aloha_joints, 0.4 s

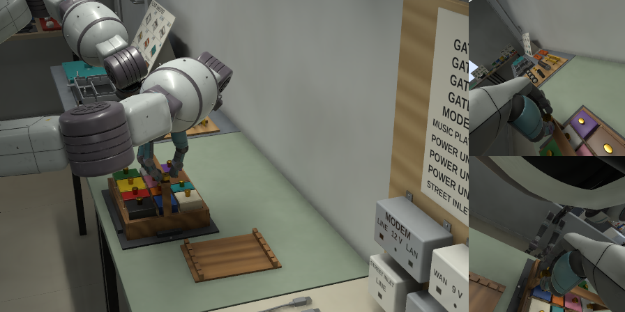R joints 133 34 -99 86 132 -106 -116, 678 -134 1022, 0 0 -100, -99 14 0, 16, tips 21 41 153, 33 77 154, 9 77 154. L joints 150 28 -116 111 92 -104 150, 677 124 1020, 0 0 -100, -23 -97 0, 17, tips 22 -40 152, 33 -77 154, 9 -78 154. Torso joints 377. Base. Camera 364 -1605 1708, 29 87 -40, 95 -32 -2
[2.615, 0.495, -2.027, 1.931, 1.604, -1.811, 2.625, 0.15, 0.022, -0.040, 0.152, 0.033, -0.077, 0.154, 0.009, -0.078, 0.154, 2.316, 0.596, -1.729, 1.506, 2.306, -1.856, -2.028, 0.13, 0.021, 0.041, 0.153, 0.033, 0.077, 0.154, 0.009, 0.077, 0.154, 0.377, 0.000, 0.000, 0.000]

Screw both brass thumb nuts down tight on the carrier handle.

[2.648, 0.683, -2.027, 2.143, 1.255, -1.504, 1.990, 0.01, 0.022, -0.047, 0.151, 0.033, -0.073, 0.153, 0.009, -0.074, 0.153, 2.347, 0.774, -1.757, 1.632, 2.370, -1.424, -1.437, 0.01, 0.022, 0.049, 0.151, 0.033, 0.074, 0.154, 0.009, 0.075, 0.153, 0.376, 0.000, 0.000, 0.000]
